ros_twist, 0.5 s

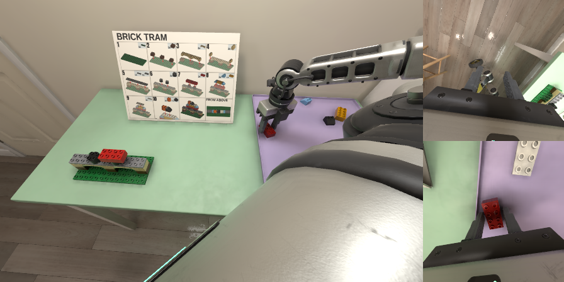R 287 -449 23, 0 0 -100, -31 -95 0, 41. L 279 400 171, 0 0 -100, 88 -48 0, 46. Base. Head -37 53. Camera 99 -45 459, 48 -37 -80, -60 -80 0

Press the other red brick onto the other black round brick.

right_twist: {linear: {x: 0.000, y: 0.003, z: 0.033}, angular: {x: 0.00, y: 0.00, z: 0.01}}
right_gripper: {position: 0.001}
left_twist: {linear: {x: 0.000, y: 0.000, z: 0.000}, angular: {x: 0.00, y: 0.00, z: 0.00}}
left_gripper: {position: 0.046}
cmd_vel: {linear: {x: 0.000, y: 0.000}, angular: {z: 0.000}}
head: {pan: 0.00, tilt: 0.00}
